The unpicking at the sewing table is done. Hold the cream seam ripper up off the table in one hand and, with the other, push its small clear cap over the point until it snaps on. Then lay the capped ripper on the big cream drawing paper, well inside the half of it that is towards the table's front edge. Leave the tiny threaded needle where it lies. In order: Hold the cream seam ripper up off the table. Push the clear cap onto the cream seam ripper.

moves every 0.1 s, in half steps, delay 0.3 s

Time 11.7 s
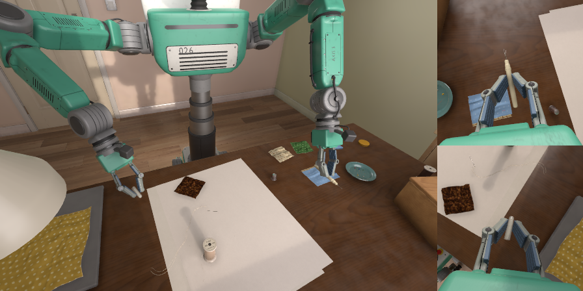C537 R448609347543585470430510429011e365520407 L585606365505585448409482463010e574494443

R585436487511512485500 L425438523485500533500
R584438491511512485500 L425442521485500533500
R587438495511512485500 L422448519485500533500
R590442496511512485500 L422452519486498534500
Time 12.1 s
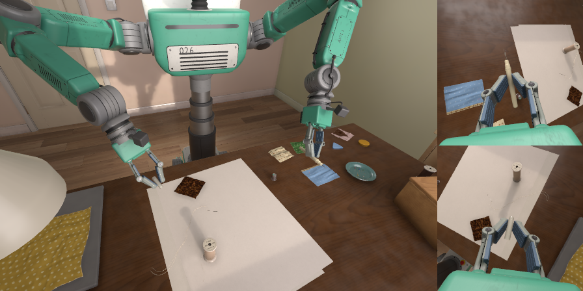C537 R466595342549583473426523436011e374517403 L570592369487578439416459465010e599491458

R593444499510512483500 L424454517486498534500
R594446503510512483500 L421456516485500533500
R593448508510512483500 L417458515485500533500
R593450510510512483500 L417460513485498533500
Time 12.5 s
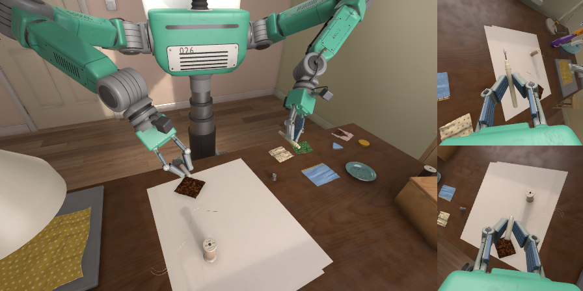C537 R485583341556579476424537446011e385514399 L553581373470566431429436469010e615500467

R593456516512512483500 L415464507485498533500
R592460522512512483500 L414468503485500533500
R581468525509510485500 L419476500486500528500
R563476528506508490500 L433484496489500521500
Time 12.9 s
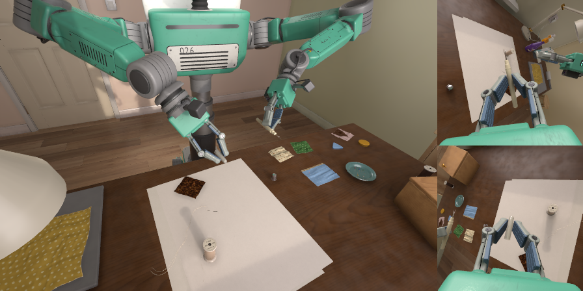C537 R506572342563574477425550457011e398511397 L535572376457550425447419476010e622516466

R541486523504506493500 L451490494491500515500
R523492517 L469494493496500509500e487548483
R509496510501502498500 L483498498499500504500e494532491
R501498506 Le497512497
